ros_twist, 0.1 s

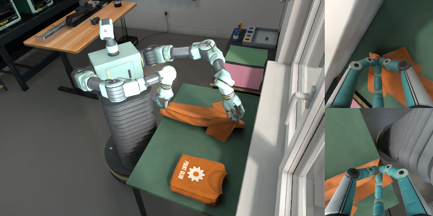R 333 153 149, -12 -17 -98, -98 19 9, 2, tips 0 -10 144, 8 3 144, -8 5 144. L 616 453 149, 23 25 -94, 35 -92 -16, 0, tips 0 9 144, 6 -5 144, -5 -5 143. Base. Camera 1298 -212 1094, -69 26 -68, 42 90 -9

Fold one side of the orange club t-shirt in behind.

right_twist: {linear: {x: 0.020, y: -0.042, z: 0.090}, angular: {x: -0.09, y: -0.10, z: 0.15}}
right_gripper: {position: 0.008}
right_thumb: {thumb_x: 0.000, thumb_y: 0.000, thumb_z: 0.000}
right_index: {index_x: 0.000, index_y: 0.000, index_z: 0.000}
right_middle: {middle_x: 0.000, middle_y: 0.000, middle_z: 0.000}
left_twist: {linear: {x: -0.036, y: 0.009, z: 0.094}, angular: {x: -0.02, y: -0.05, z: 0.24}}
left_gripper: {position: 0.010}
left_thumb: {thumb_x: 0.000, thumb_y: 0.000, thumb_z: 0.000}
left_index: {index_x: 0.000, index_y: 0.000, index_z: 0.000}
left_middle: {middle_x: 0.000, middle_y: 0.000, middle_z: 0.000}
cmd_vel: {linear: {x: 0.000, y: 0.000}, angular: {z: 0.00}}
